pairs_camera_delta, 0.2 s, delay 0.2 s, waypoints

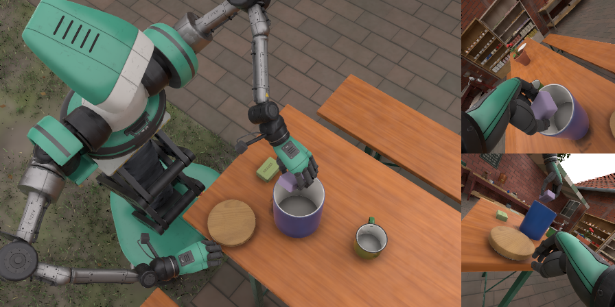R -54 286 1451, 53 12 84, 75 -52 -40, 4, tips 15 37 124, 21 56 126, 4 56 125, -12 57 122, -28 59 109. L 174 72 1342, 18 55 81, -65 -55 52, 44, tips 16 -12 124, 20 -71 125, 4 -71 126, -13 -70 122, -28 -82 109. Camera 1446, -9 -48 -87

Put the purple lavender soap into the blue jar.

R: position x=+0 y=+0 z=+0 rotation rx=+0.1 ry=+0.2 rz=+0.7 grip=+1 thumb thumb_x=+0 thumb_y=+0 thumb_z=+0 index index_x=+0 index_y=+0 index_z=+0 middle middle_x=+0 middle_y=+0 middle_z=+0 ring ring_x=+0 ring_y=+1 ring_z=+0 little little_x=+0 little_y=+0 little_z=+0 | L: position x=-3 y=+16 z=-7 rotation rx=-0.3 ry=+0.2 rz=+0.1 grip=-14 thumb thumb_x=-2 thumb_y=-25 thumb_z=-4 index index_x=+0 index_y=+12 index_z=-3 middle middle_x=+1 middle_y=+8 middle_z=-2 ring ring_x=+1 ring_y=+4 ring_z=-1 little little_x=+0 little_y=+1 little_z=+0
